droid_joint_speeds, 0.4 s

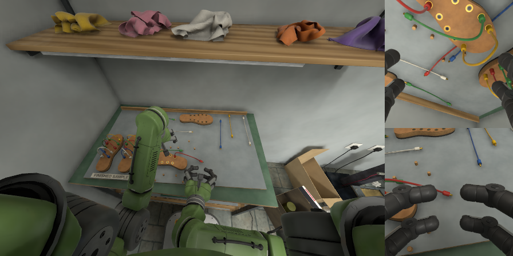R joints -86 -65 73 100 72 128 -59, 310 -20 172, 86 -11 -50, -14 -99 -1, 21, tips 19 -18 131, 18 19 131, -18 19 131, -18 -19 131. L joints -12 -45 90 87 97 160 55, 421 174 200, 28 14 -95, -51 86 -3, 103, tips 18 60 146, 18 -60 147, -18 -60 147, -18 60 147. Torso joints 705. Base. Camera 106 5 726, 62 4 -78, 6 -100 0

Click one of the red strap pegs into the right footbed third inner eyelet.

[0.00, 0.00, 0.00, 0.00, 0.00, 0.00, 0.00, 0.83, 0.000, 0.000, 0.000, 0.000, 0.000, 0.000, 0.000, 0.000, 0.000, 0.000, 0.000, 0.000, -0.22, 0.25, -0.21, -0.47, 0.09, 0.15, 1.64, 0.18, 0.000, 0.000, 0.000, 0.000, 0.000, 0.000, 0.000, 0.000, 0.000, 0.000, 0.000, 0.000, 0.000, 0.000, 0.000, 0.000]
